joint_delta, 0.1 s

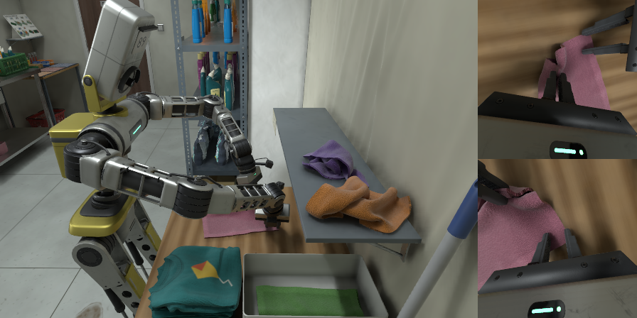R joints 79 18 -105 61 -68 48 -50, 551 -27 848, 7 46 -89, 99 -13 1, 28. L joints 83 30 -103 95 -109 57 48, 497 62 885, 26 -21 -94, -42 -90 9, 7. Torso joints 443. Base. Camera 462 -931 1559, -3 89 -45, 100 3 -1

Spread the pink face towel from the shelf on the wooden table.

R507517488525489495524500 L495491499496494498507499 B500500500
